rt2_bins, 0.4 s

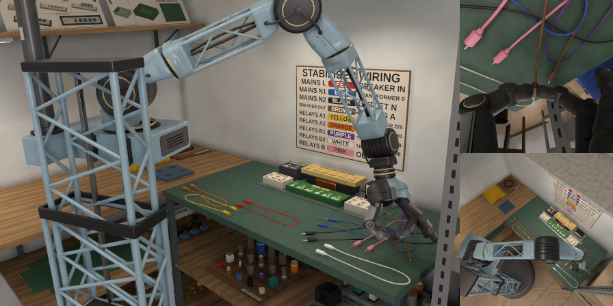R 319 -692 895, -24 -23 -94, 41 -91 11, 4, tips 0 -17 158, 30 101 173, 0 10 160, -30 101 173. Camera -857 -792 1505, 85 45 -29, 45 -89 -5

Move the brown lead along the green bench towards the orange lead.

0 136 129 141 128 128 128 255 128 128 128 128 127 129 128 128 128 128 127 129
